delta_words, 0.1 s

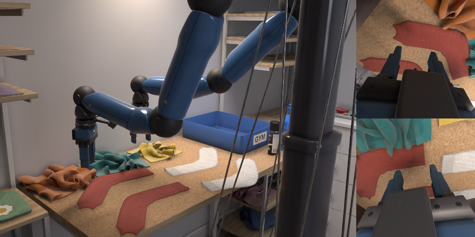R -146 468 1432, 0 100 0, 84 0 54, 56. L -304 469 1184, 0 100 0, 6 0 100, 56. Base. Camera 615, 0 26 97, 100 -1 0

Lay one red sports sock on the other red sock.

R left 1 down 2 near 1 L down 2 B500500500
